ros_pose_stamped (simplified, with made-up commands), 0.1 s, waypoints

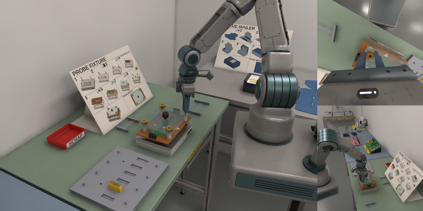R 374 -139 127, 1 0 -100, -30 95 0, 25. Base. Camera 203 920 725, 23 -84 -48, -96 -26 0
pose: {position: {x: 0.3738, y: -0.1385, z: 0.1270}, orientation: {x: -0.153, y: 0.988, z: 0.001, w: 0.004}}
gripper: {position: 0.0254}
base: {forward: 0.0000, left: 0.0000, turn_left: 0.000}

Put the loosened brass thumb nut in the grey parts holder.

pose: {position: {x: 0.3802, y: -0.1011, z: 0.1457}, orientation: {x: 0.163, y: 0.987, z: 0.004, w: 0.004}}
gripper: {position: 0.0218}
base: {forward: 0.0007, left: 0.0000, turn_left: 0.000}
